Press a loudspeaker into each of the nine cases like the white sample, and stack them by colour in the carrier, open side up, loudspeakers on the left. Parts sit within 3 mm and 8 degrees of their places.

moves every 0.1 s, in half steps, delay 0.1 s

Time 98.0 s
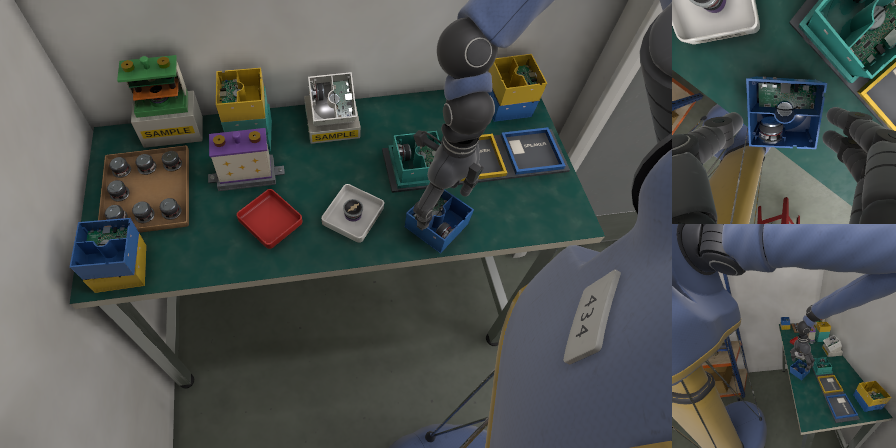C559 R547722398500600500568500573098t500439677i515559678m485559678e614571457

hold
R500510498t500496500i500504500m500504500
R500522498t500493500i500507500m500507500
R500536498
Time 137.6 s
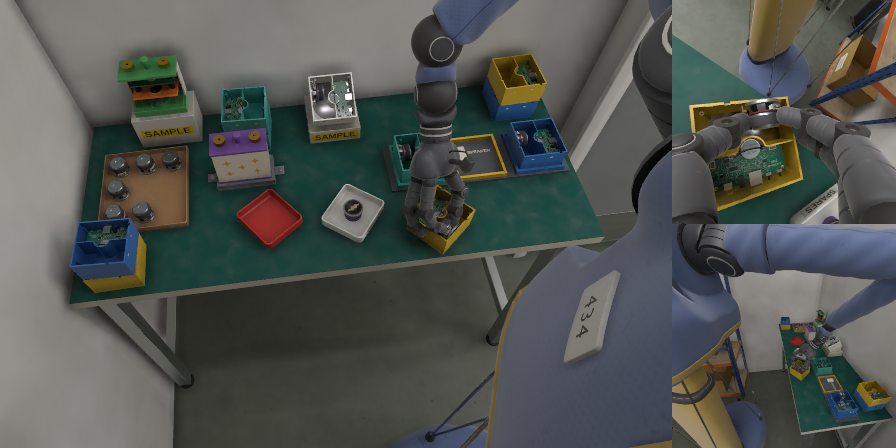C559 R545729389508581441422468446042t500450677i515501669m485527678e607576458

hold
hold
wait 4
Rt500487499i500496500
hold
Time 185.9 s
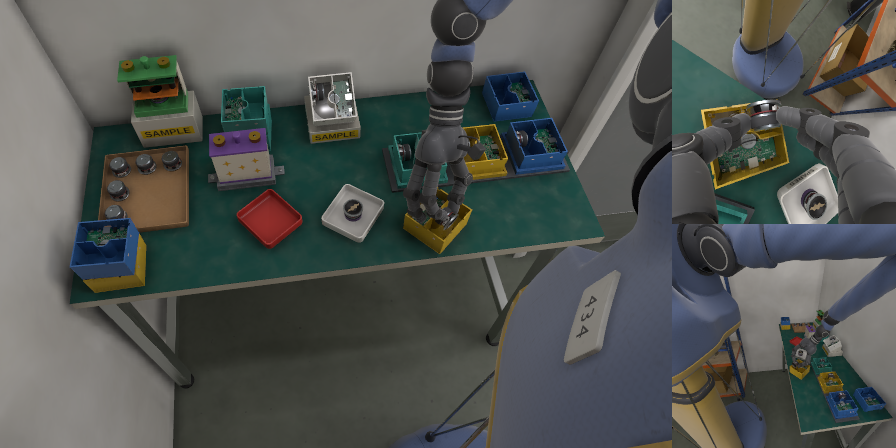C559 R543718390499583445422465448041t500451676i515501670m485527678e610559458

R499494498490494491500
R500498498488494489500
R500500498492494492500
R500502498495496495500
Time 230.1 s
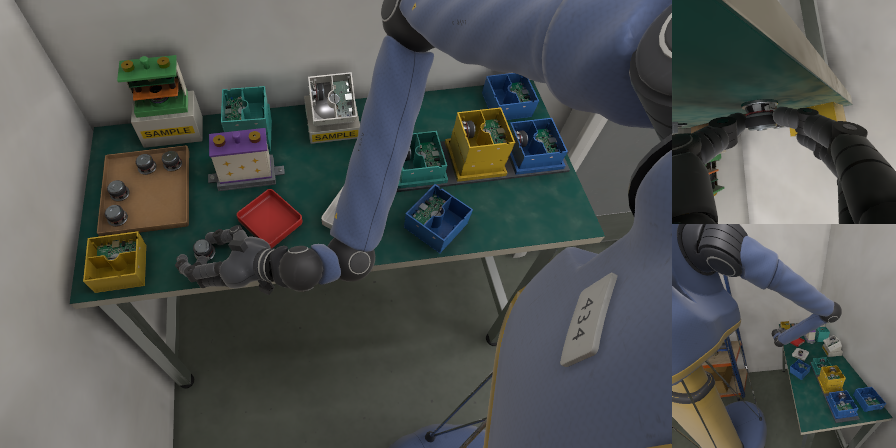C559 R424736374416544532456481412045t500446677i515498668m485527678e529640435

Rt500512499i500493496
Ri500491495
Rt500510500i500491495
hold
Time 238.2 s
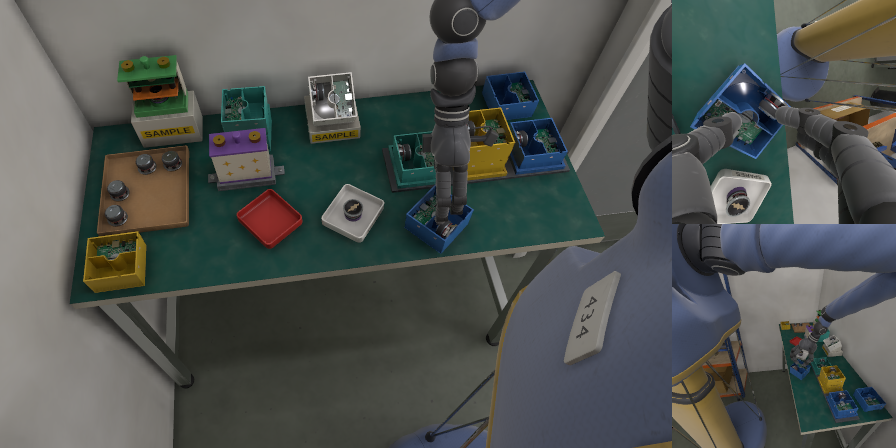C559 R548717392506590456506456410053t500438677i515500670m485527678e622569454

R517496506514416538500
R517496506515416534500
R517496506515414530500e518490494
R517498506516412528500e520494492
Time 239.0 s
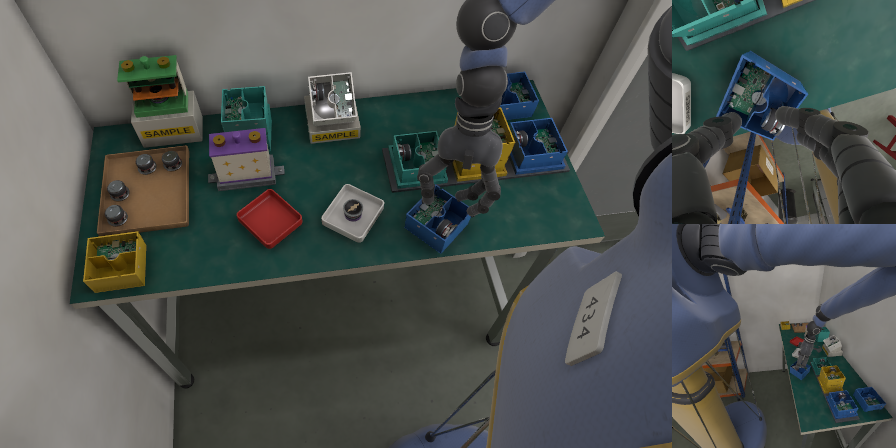C559 R555718397503598480599495486053t500438677i515500670m485527678e629565451

R517496506517410514500
R517498506516410510500
R515498506515418508500e509496496
R514498503513430505500e509498496
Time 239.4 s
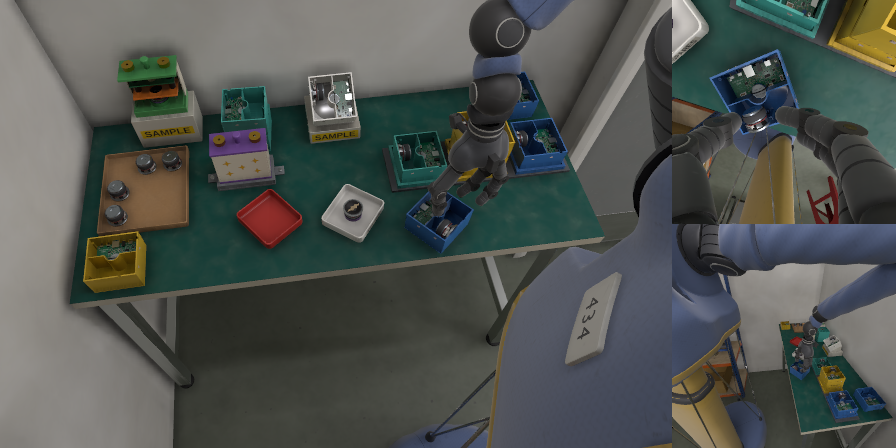C559 R559718399501600493587502549053t500438677i515500670m485527678e630563451

R510498502512450503500e509500496
R506498499508468502500e507500497
R502496499504484501500
hold
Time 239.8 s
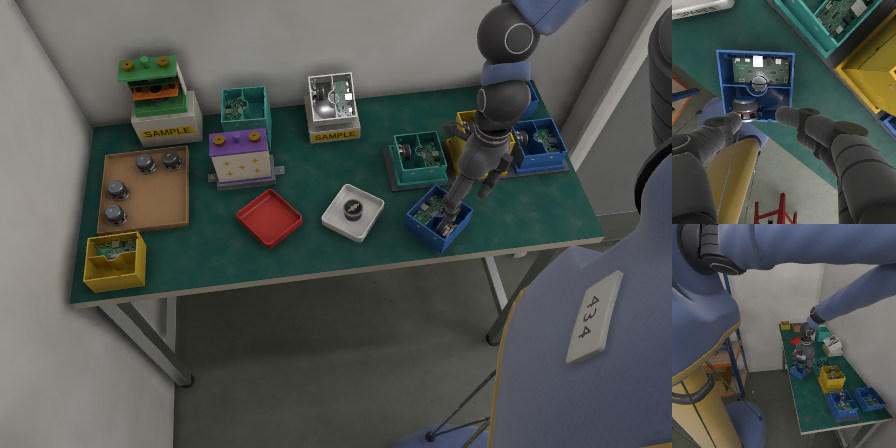C559 R560718400500600500567500574053t500438677i515500670m485527678e631563450

hold
R500498498
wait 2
R501502496t500512499i500541508m500521500
R501506496t500504500i500551509m500530500
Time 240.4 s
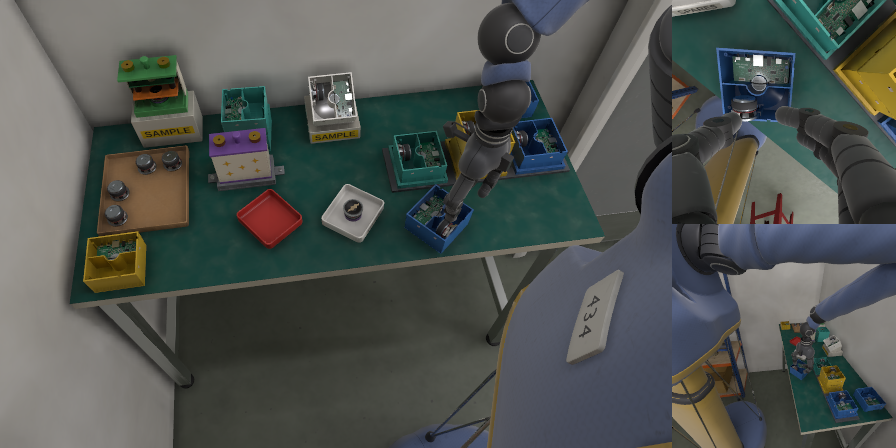C559 R561718400500600500566500575053t500439677i515501671m485527678e631563450

R501514496t500498499i500545506m500529499
R500520498500502500500t500494500i500530500m500517499
R500522498i500515499
R500522498
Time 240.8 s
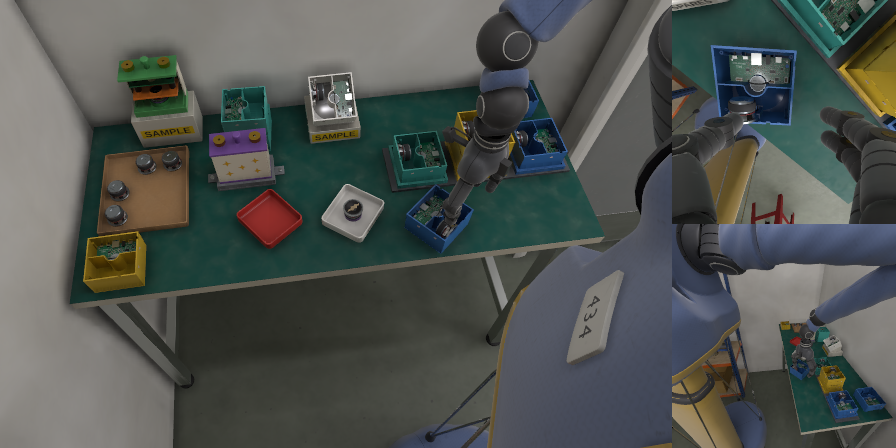C559 R561722400500600500567500574094t500440677i515554679m485558678e629565452

R501522496
R505520497
R506520499
R508526500
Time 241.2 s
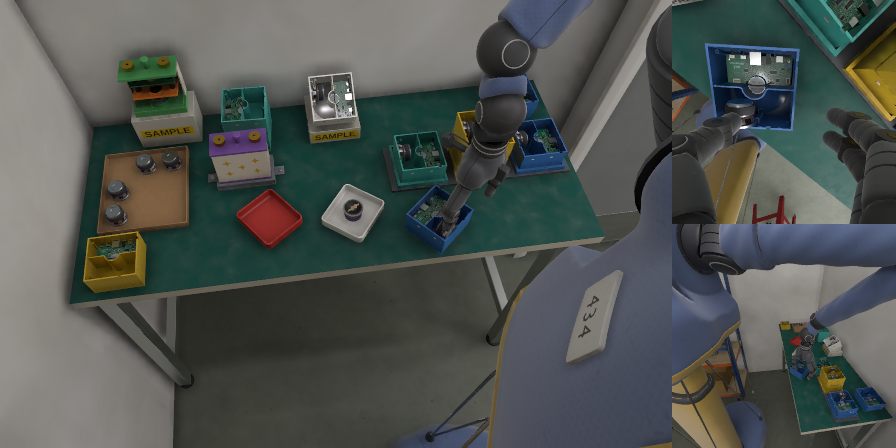C559 R561725400499600499567502574099t500438676i515559678m485559678e626566452

R510530500
R508530500t500502501
R508528500
R508526500t500504501
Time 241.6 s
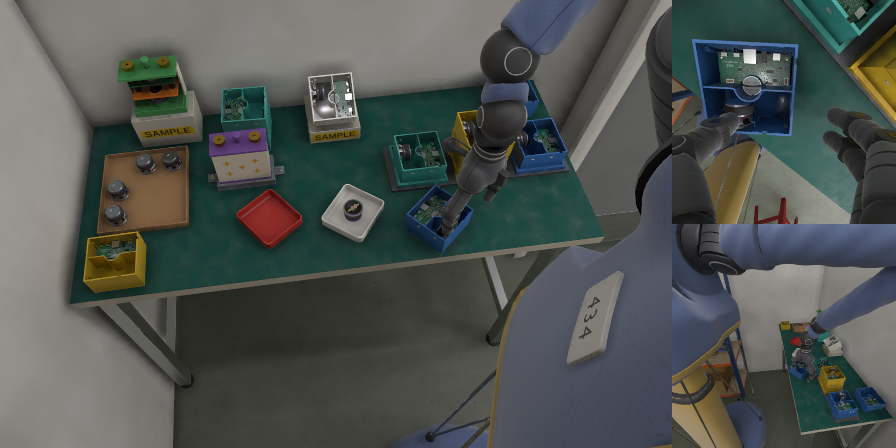C559 R561729400498600497567504574100t500437676i515559678m485559678e625566453

R510528500
R510528500t500505502
R510528500
Rt500506503
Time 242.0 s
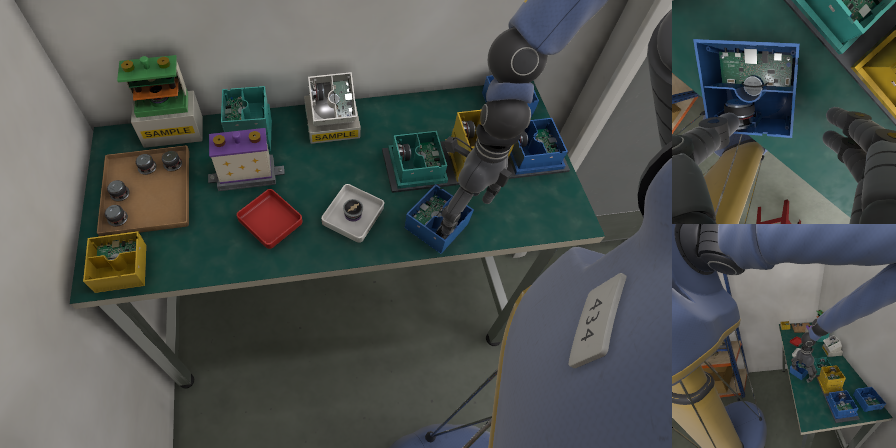C559 R561730400495600495567507574101t500436675i515559678m485559678e627565452

hold
Rt500507503
R508524500t500508503
R508512500
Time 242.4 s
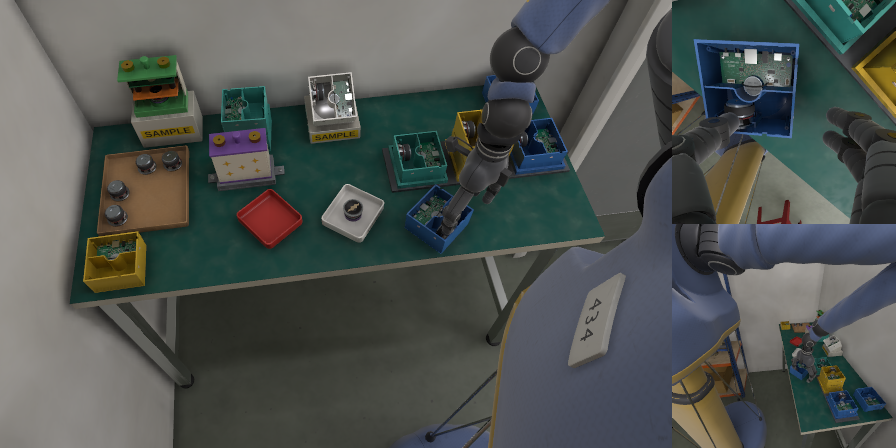C559 R561730400494600495567508574101t500436676i515559678m485559678e628565452

R506498499t500509503
R495478497
R479462495t500510502
R453462491t500505500
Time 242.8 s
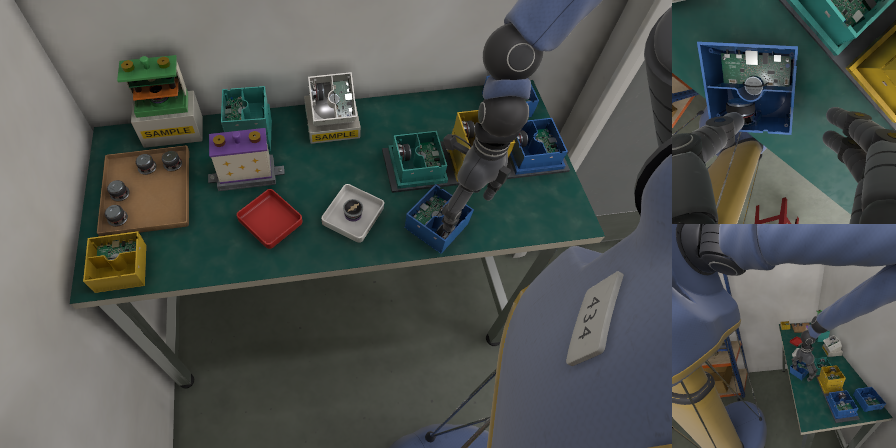C559 R560727400498600497567503574094t500443678i515559678m485559678e627565452

R435472487t500497499
R439486488t500494498
R457494492
R479498495t500497499
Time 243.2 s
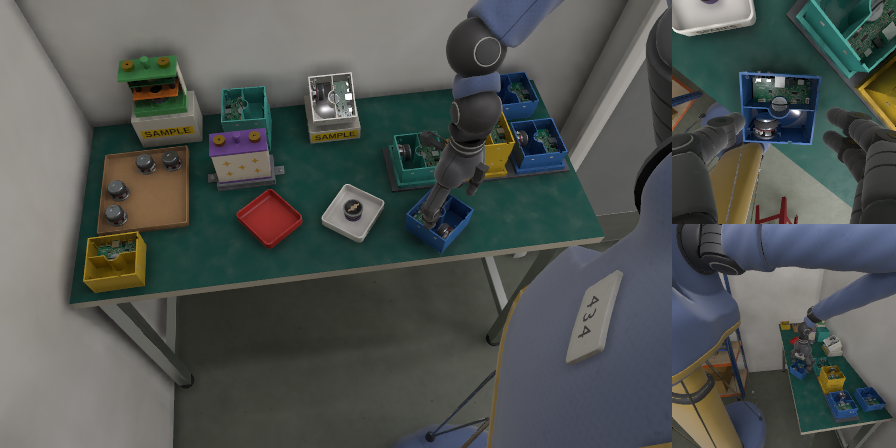C559 R549722398500600500567500574096t500441677i515559678m485559678e618570456

hold
hold
hold
R502508499t500496500i500504500m500504501
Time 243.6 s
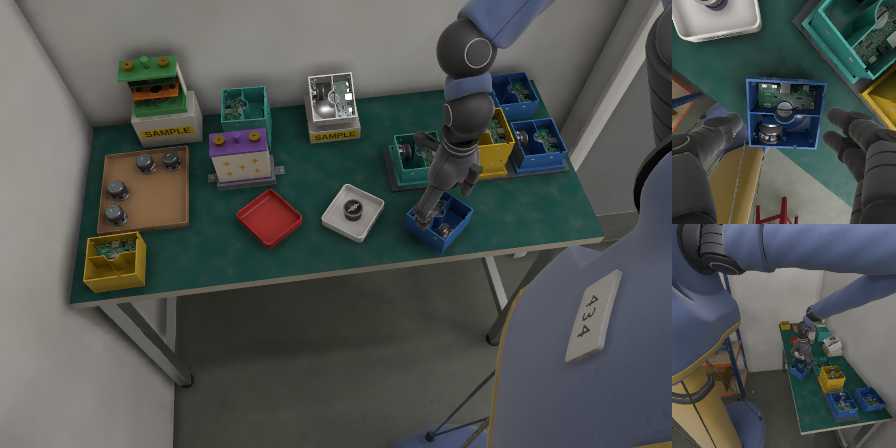C559 R547722398500600500567500574098t500439677i515559678m485559678e615572457

R502520499t500493500i500508500m500507501
R503536497m500506500
R501544496
R500538498
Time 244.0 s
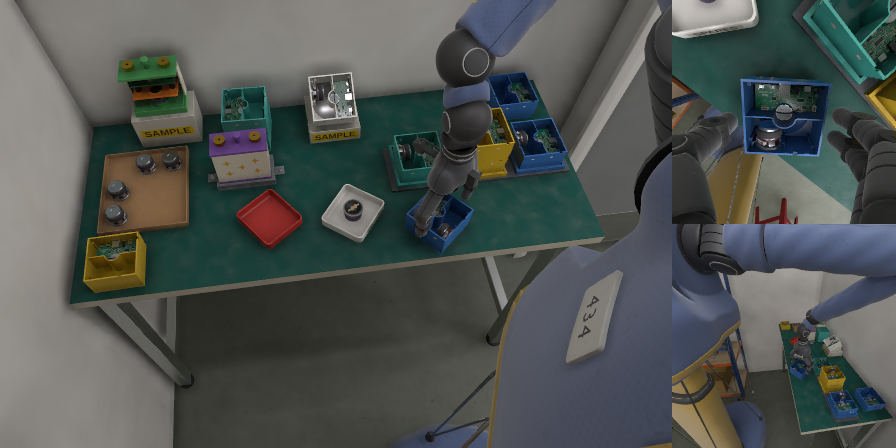C559 R548728398500600500567500574110t500433677i515566678m485566678e612573457

R502524499
R501510496
R501500496
hold
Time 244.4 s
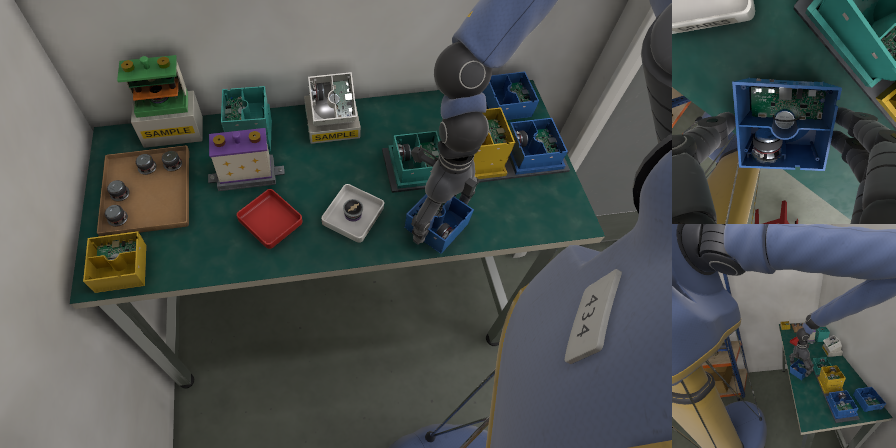C559 R548733398500600500567500574112t500433677i515567678m485566678e608576458

hold
Rt500507500i500497500m500496500
Ri500489500m500488500
hold
Rt500506500i500496500m500495500
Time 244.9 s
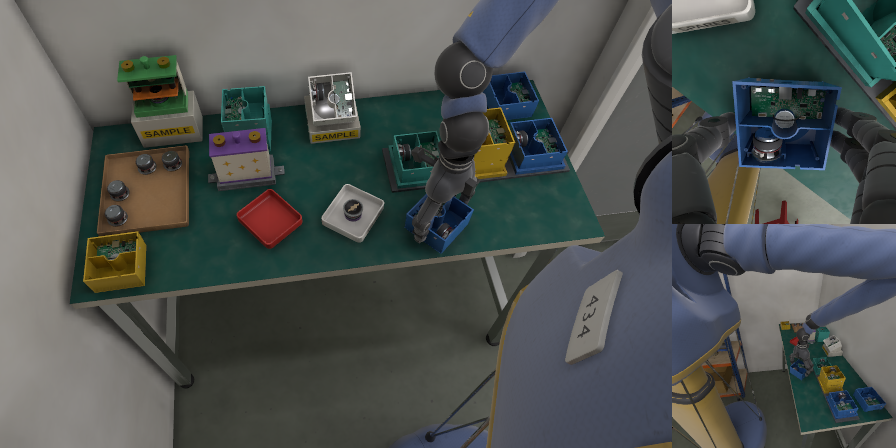C559 R548733398500600500567500574103t500438677i515563678m485562678e608576458

Rt500496500m500499500
Rt500502500i500497500m500496500
Rt500508500i500492500m500492500
Rt500513500i500489500m500488500
R500496498
R500488498t500515499i500487499m500486499
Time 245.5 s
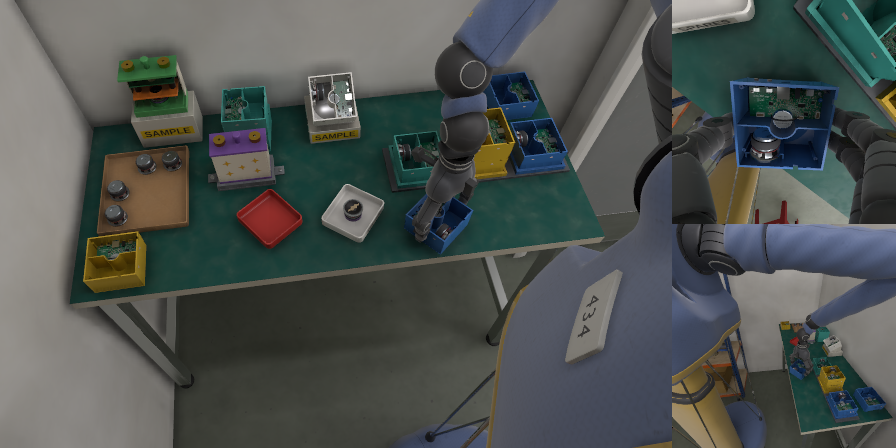C559 R548733398500600500567500574096t500439677i515557678m485557678e608576458

R502476499
R508456502500506500500e544476490
R515440508500518500500t500516500e566468483
R530422521500534500500
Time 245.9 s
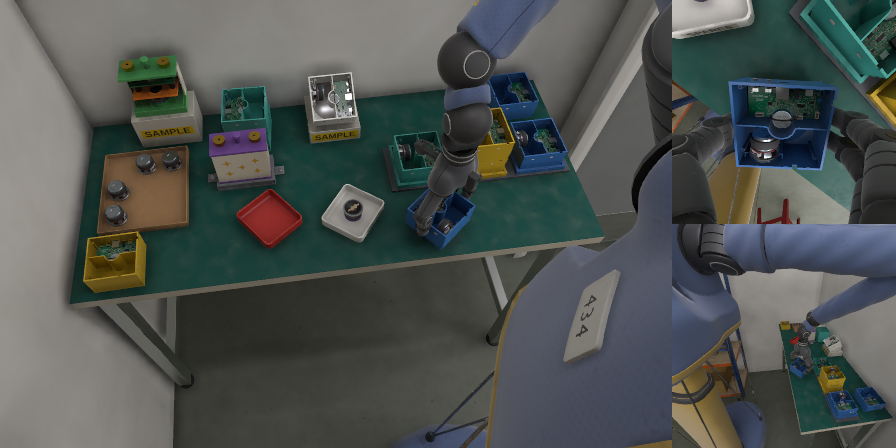C559 R549727399500600500569500572095t500438676i515555678m485555678e612574457

R544412531500550500500
R556414542500564500500
R562422550500572500500e627436431
R569428557500580500500e630438420
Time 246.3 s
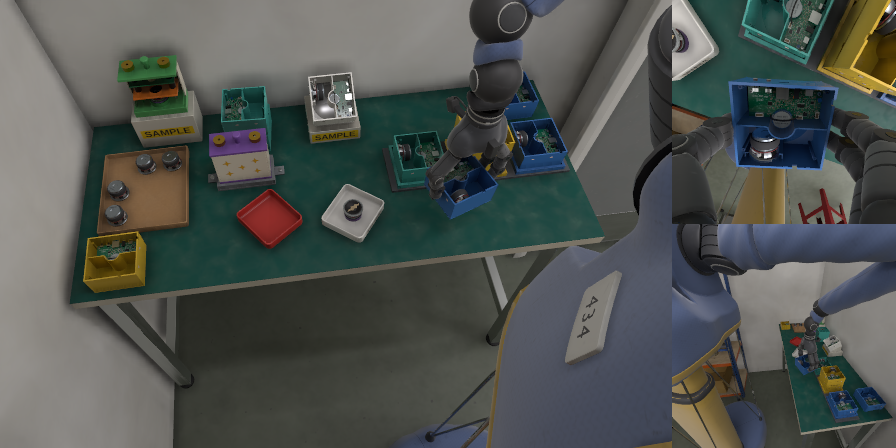C559 R558710407500600500592500540095t500438676i515555678m485555678e634562449

R572434560500586500500e623440414
R576444561500590500500e607444414
R578456563500592500500e589452418
R578468563500592500500e578462424
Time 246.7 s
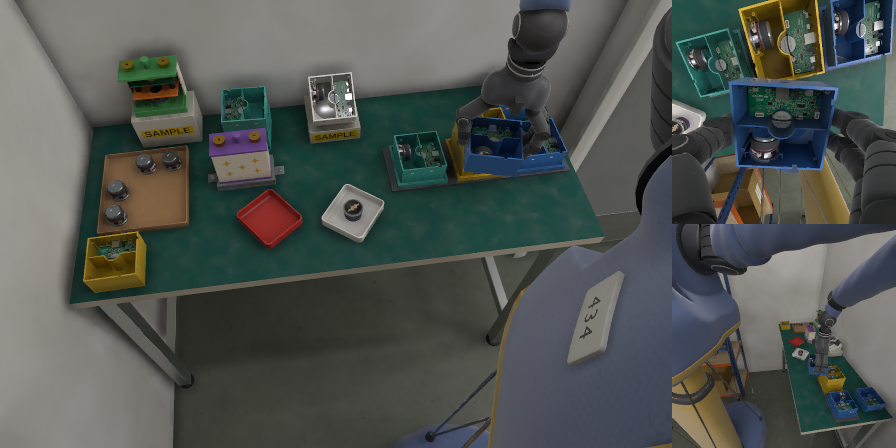C559 R574697420500600500597500478095t500438676i515555678m485555678e660549432

R577478565500590500500e563472433
R576492563500590500500e550484444
R576504563500590498500e542496454
R569518557500582498500e530508468
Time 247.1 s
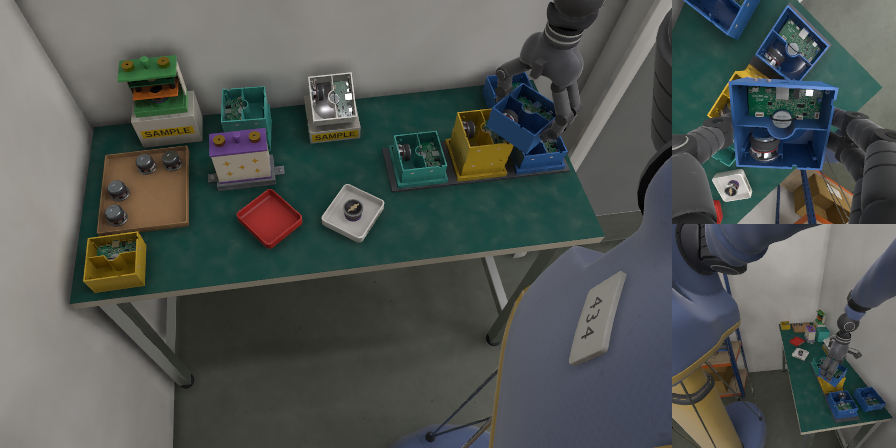C559 R590694434499600499562500422095t500438676i515555678m485555678e674542417

R560534551500572500500e521520480
R544550539502554500500e509528498
R529560523502536499500e497538514
R512560511502520499500
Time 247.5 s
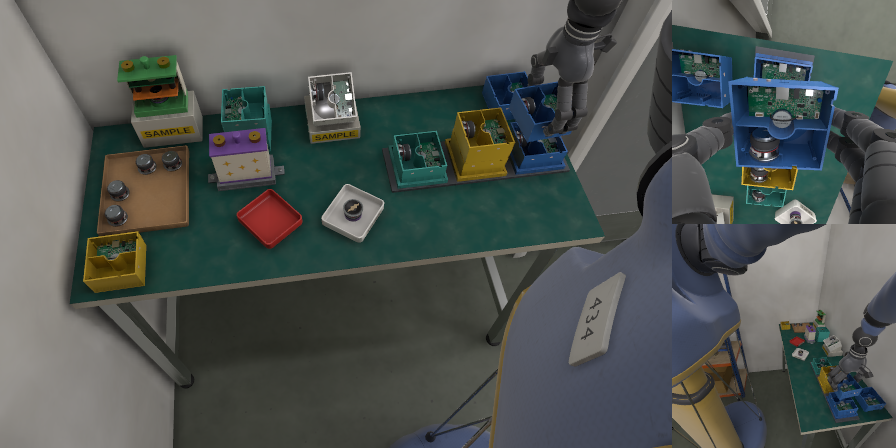C559 R602703444499600500519500402095t500438676i515555678m485555678e680545412

R501552502
R499536498
R497520497
R499506498
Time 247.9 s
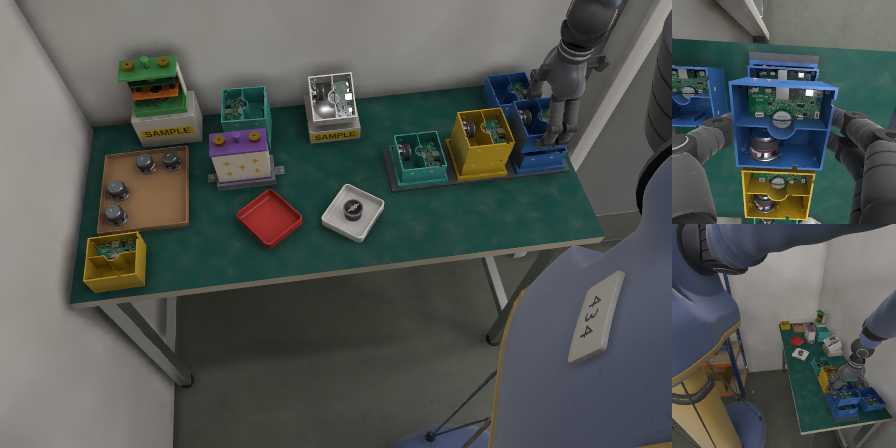C559 R603713445500600500513500401095t500438676i515555678m485555678e677551416

R498500500500500500500
hold
R499496498
hold
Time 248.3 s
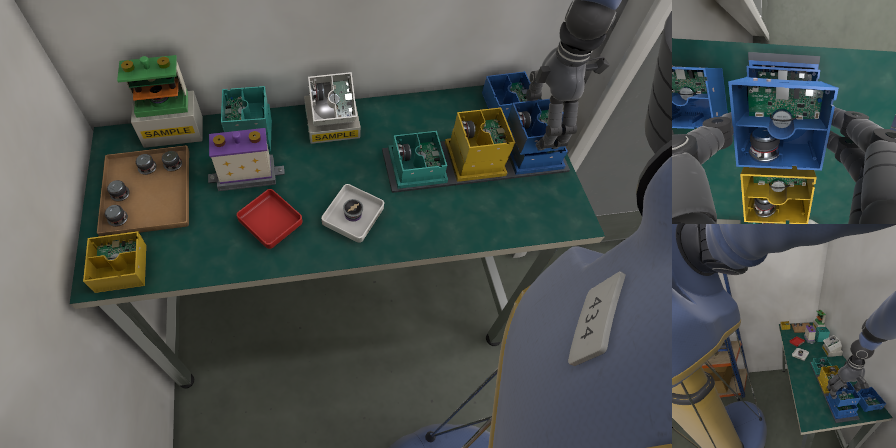C559 R603714445500600500513500401095t500438676i515555678m485555678e676551417

R502498499
R506498501
R512502501500500502500
R514504501e511510490
R513506499e508514494
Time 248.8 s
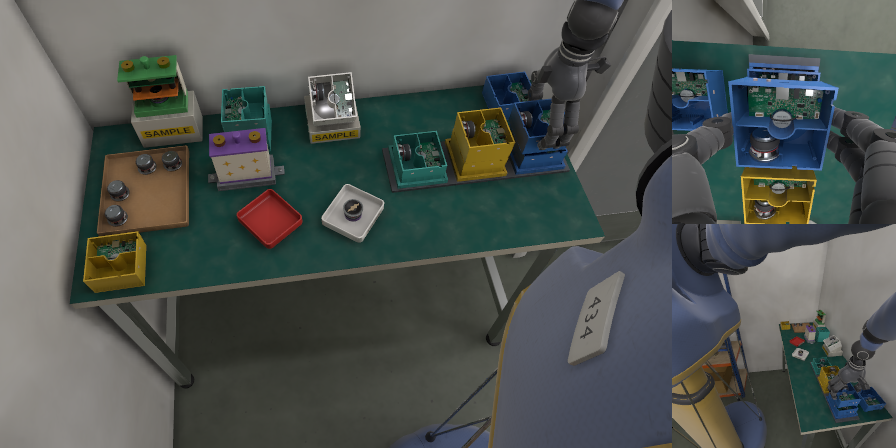C559 R604715446499600500513500401095t500438676i515555678m485555678e677551416

R506508499e499508504
R502506500e494504509
R498504500e497508505
Re500508502
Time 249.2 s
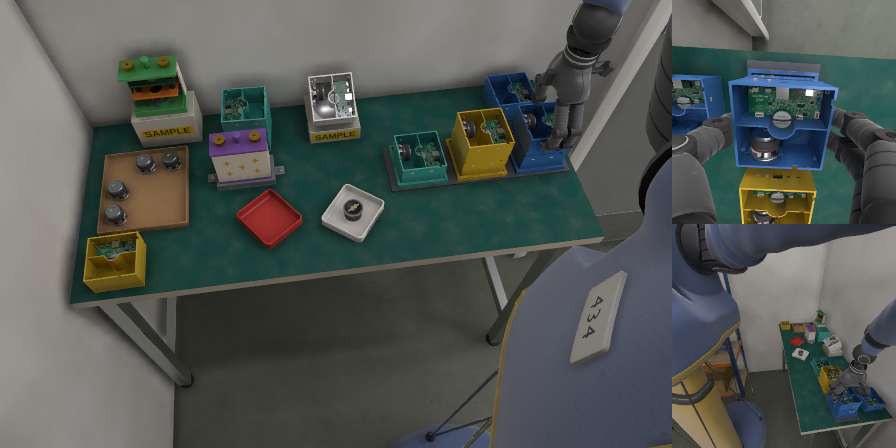C559 R607717446499600500514500401095t500438676i515555678m485555678e678552415

hold
R499500498
hold
Rt500514500i500491500m500490500
Rt500506500i500496500m500496500
R499498498t500499500i500501500m500501500
Rt500498500i500502500m500502500
R498496500t500497500i500503500m500503500
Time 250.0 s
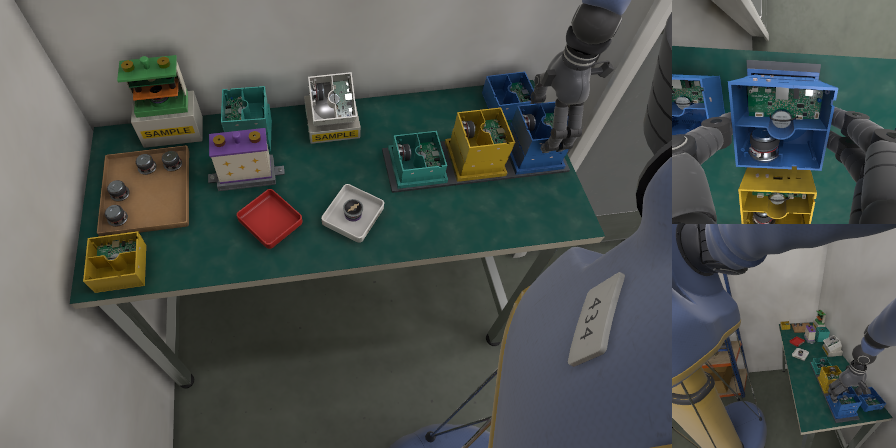C559 R607717446499600500514500401098t500436676i515556678m485556678e678553415

R498488500t500497500i500504500m500504500
R499478498t500494500i500509500m500509500
R499464496t500497500
R499452498
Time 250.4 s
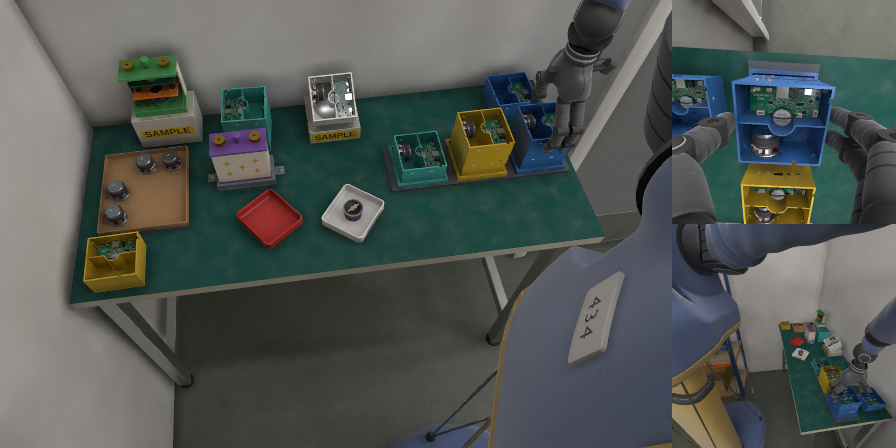C559 R607714446499600500513500401109t500432676i515563678m485563678e679551414

R499454498e510482486
R498466500
R498480500
hold
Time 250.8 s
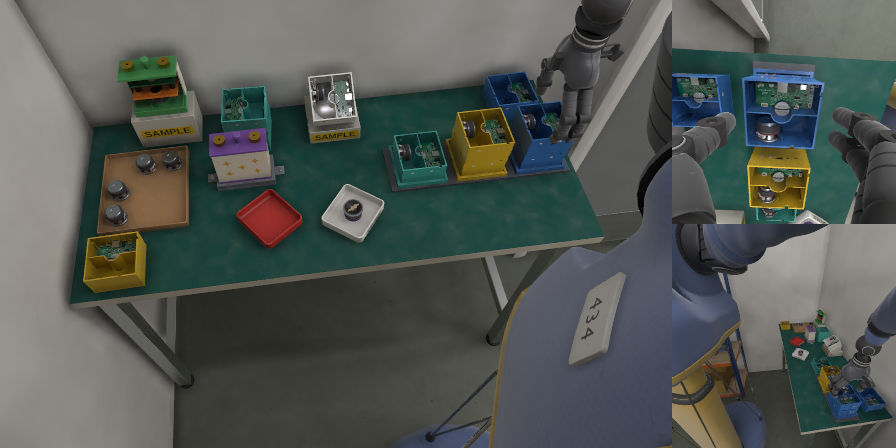C559 R607706446499600500513500401112t500431676i515566678m485566678e681547411

hold
hold
hold
R497498497
R494498499
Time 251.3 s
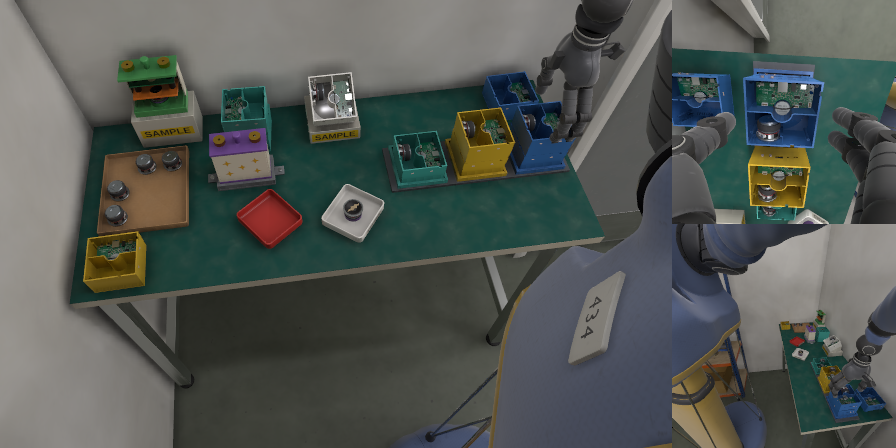C559 R607706446499600500513500401112t500431676i515566678m485566678e681546410

hold
R496498499
hold
hold
R484496498500504500500
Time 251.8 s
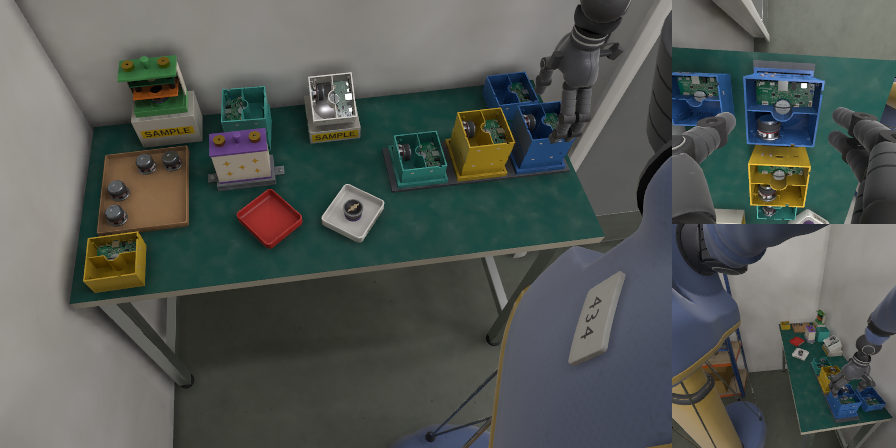C559 R606706446499600500513500401112t500431676i515566678m485566678e681547411

R467492500500508500500
R439488506500516500500e473520537
R414484508500524500500e462532549
R389482511500530500500e446534565
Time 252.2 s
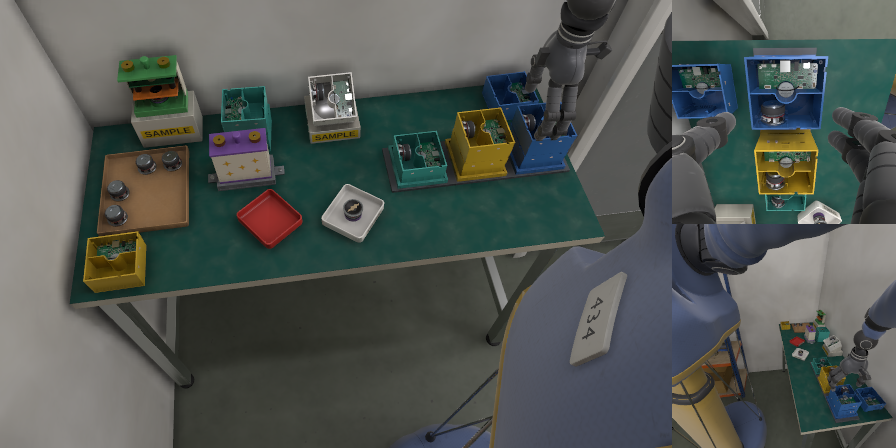C559 R597705447498600500505500400112t500431676i515566678m485566678e678548414

R376480512500534500500e429540576
R370480512500536498500e422538580
R368484510498536500500e414542578
R368484510498536500500e410540575
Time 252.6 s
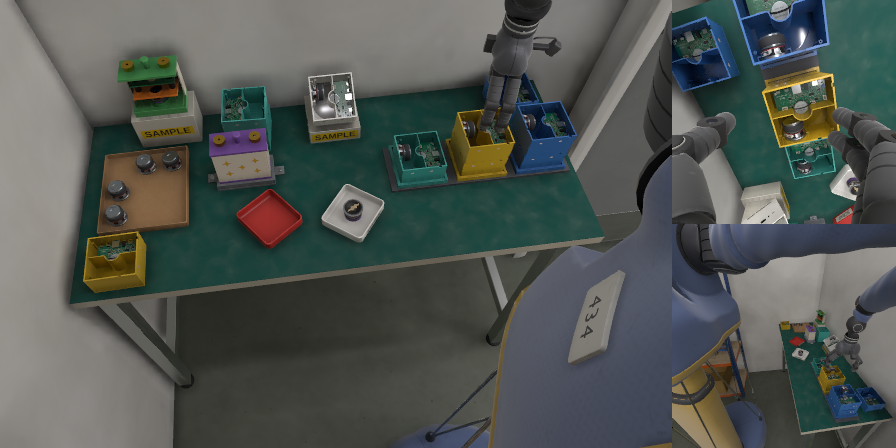C559 R572701449499600500480500402112t500431676i515566678m485566678e665555428

R370484510500536500500e403542572
R370484512500536500500e398536568
R370490510500536500500e388530566
R368490510500536500500e383532561
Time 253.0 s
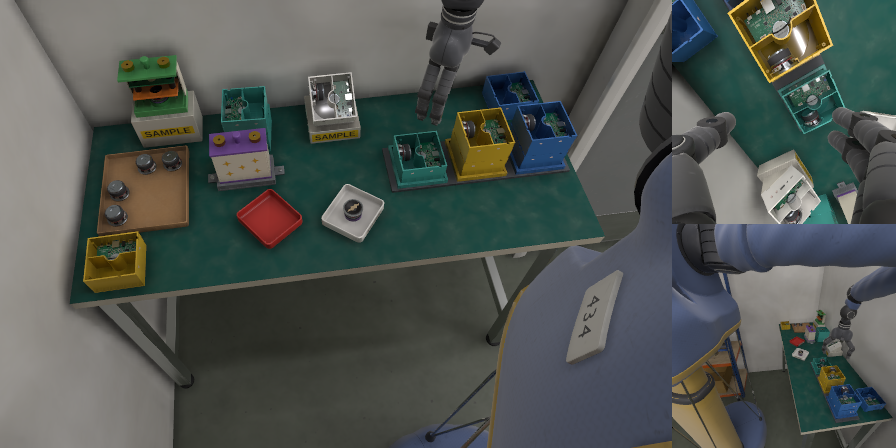C559 R544699452499600499455499411112t500431676i515566678m485566678e645564443

R371492509500534500500e385532553
R372492511500536500500
R372494511502536500500
R372494511502536500500
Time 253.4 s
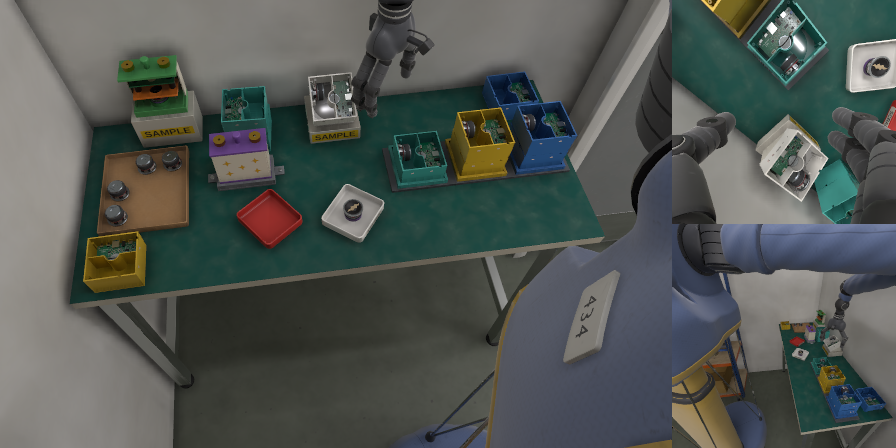C559 R517698454500600499433499426112t500431676i515566678m485566678e620570455

R373496509500536500500
R372498511500536500500
R372502511502536500500e377518518
R372502511502536500500e374514511
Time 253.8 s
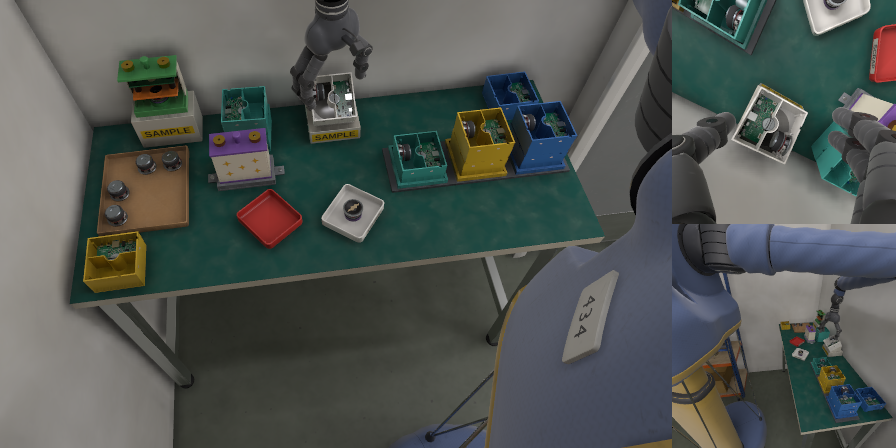C559 R489698457500600499416500446112t500431676i515566678m485566678e594575461

R372500511502534500500e373514505
R373504509502534500500e373520499
R374508509502536500500e374522493
R387514510501532502500e390520488
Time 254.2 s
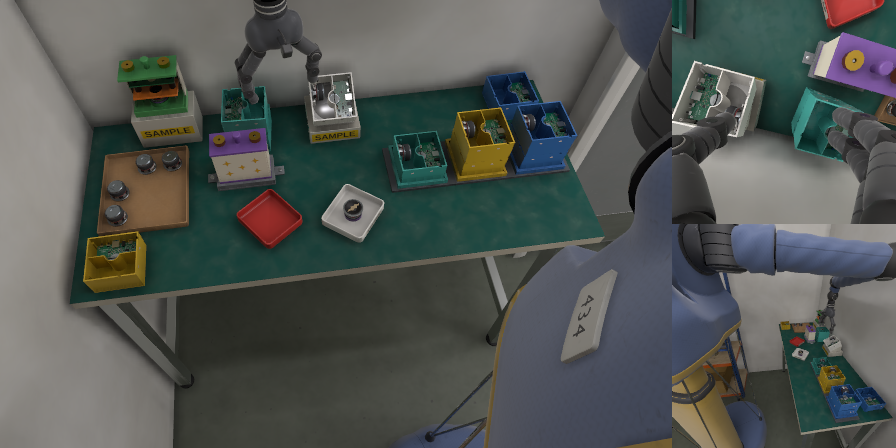C559 R461700459501600499405501470112t500431676i515566678m485566678e567578462

R404518508501526502500
R431522504503520503500
R458526503504514501500
R483520502
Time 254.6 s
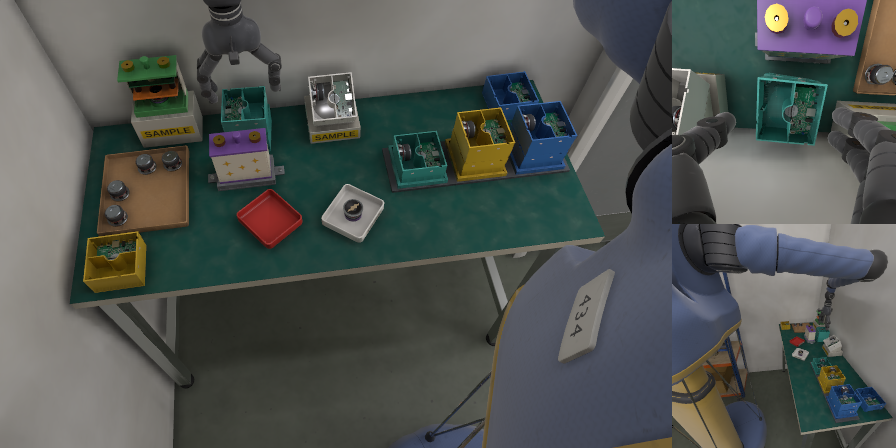C559 R443705460501600500401501488112t500431676i515566678m485566678e546582459

R496514499
hold
R503500497
hold
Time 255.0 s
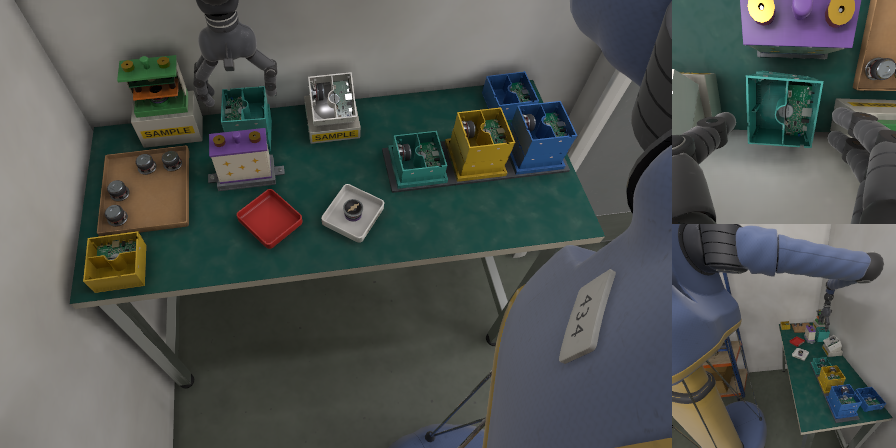C559 R441708461500600500401501489112t500431676i515566678m485566678e543584458

hold
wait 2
R505496497
R507494497
hold
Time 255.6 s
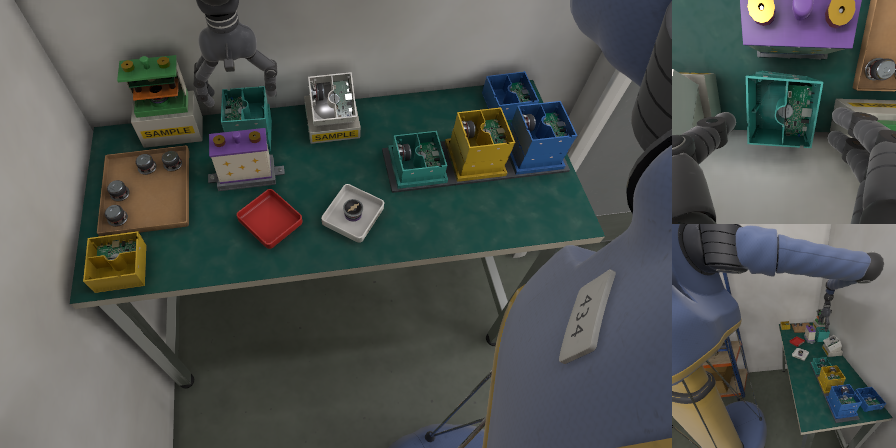C559 R441708461500600500401500489112t500431676i515566678m485566678e543584458

hold
hold
R503508497500502500500
R503522497
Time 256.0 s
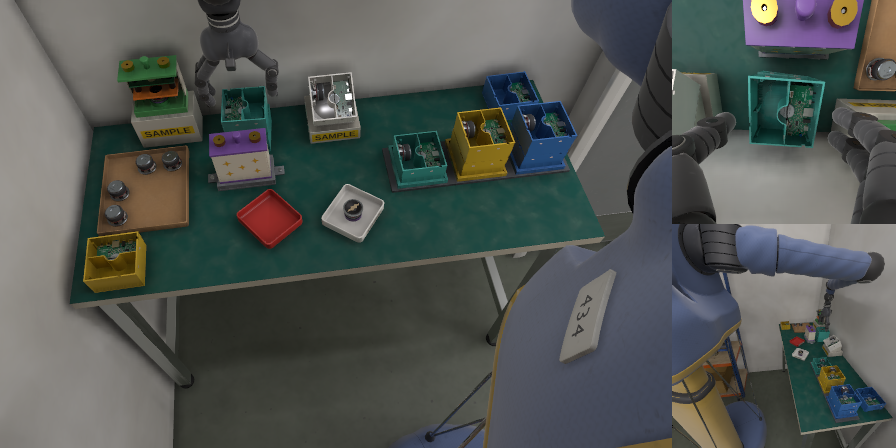C559 R442708461500600500401500489112t500431676i515566678m485566678e544584458

R503538497500502500500
R500548498500502502500
R503542497
R501526496
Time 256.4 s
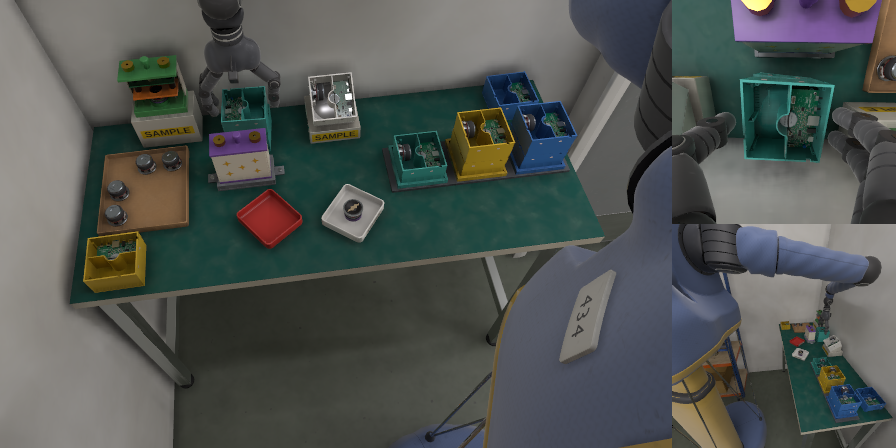C559 R442717461500600500400500491112t500431676i515566678m485566678e542587458

R503510497
hold
hold
hold
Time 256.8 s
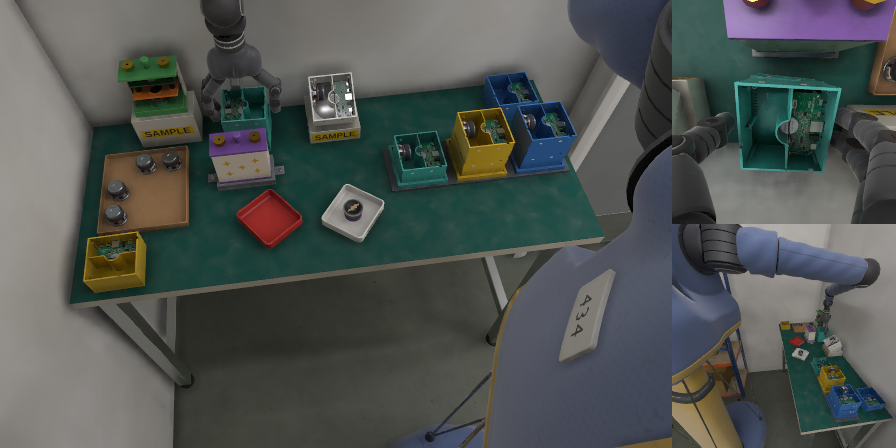C559 R442720460500600500400500491112t500431676i515566678m485566678e542589457

R500496498t500510500i500496500m500495500
Ri500489500m500488500
Rt500507500i500489500m500489500
Rt500501500i500495500m500495500
Rt500496500m500499500
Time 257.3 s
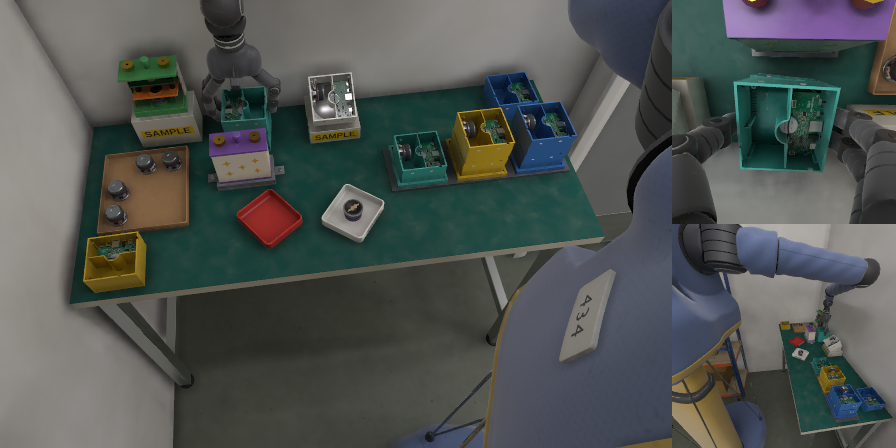C559 R442720461500600500400500491096t500440676i515558678m485558678e542589457

Rt500502500i500497500m500496500
Rt500508501i500493500m500492500
Rt500513500i500489500m500488500
R500494498t500513500i500488500m500488500
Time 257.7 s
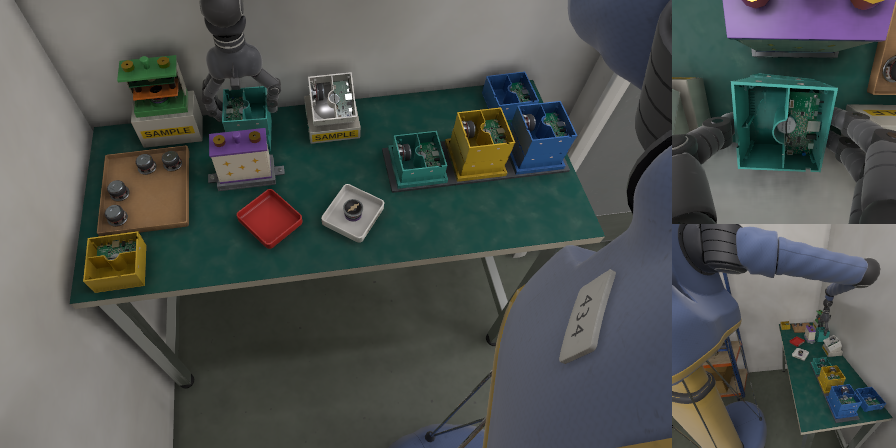C559 R442720461500600500400500491094t500439677i515556678m485555678e542589457

R500486498
R501474496e496488501
R501456496i500490499
R501438496
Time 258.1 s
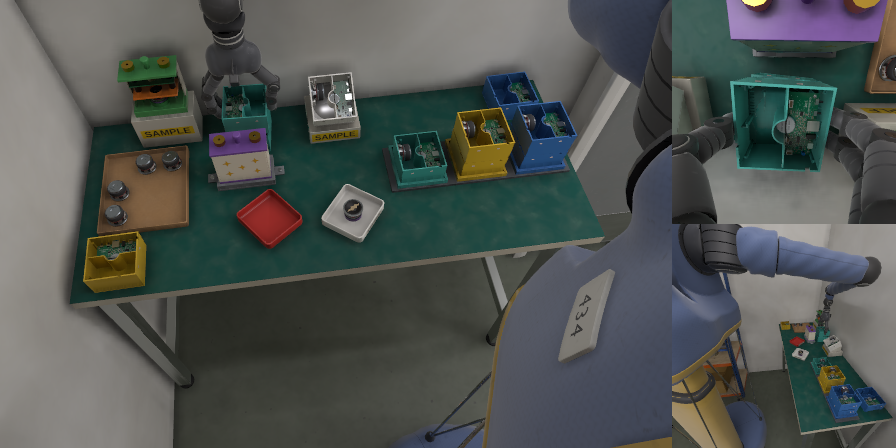C559 R442717461500600500400500491092t500439677i515554678m485554678e542587458

R503420497
R505412497
R515416489499504498500t500512500i500491500m500491500
R527428480499506498500
